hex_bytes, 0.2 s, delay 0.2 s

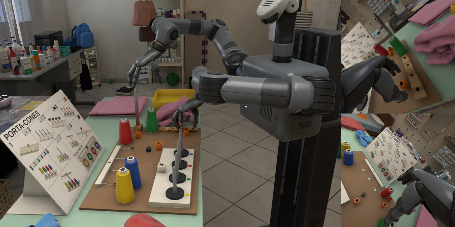R -107 351 1215, 0 100 0, -95 0 -32, 96, tips 17 -13 122, 29 106 123, 6 107 125, -18 107 121. L 54 562 1263, -2 100 -1, 100 2 4, 58, tips 17 -9 123, 27 -83 125, 6 -84 124, -13 -40 66. Camera 623, -1 37 93, 100 3 0

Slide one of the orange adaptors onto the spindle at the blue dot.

800801800800800800000800800800800800800800800800800800800800800800800800800660800800800800800800800800800800800800
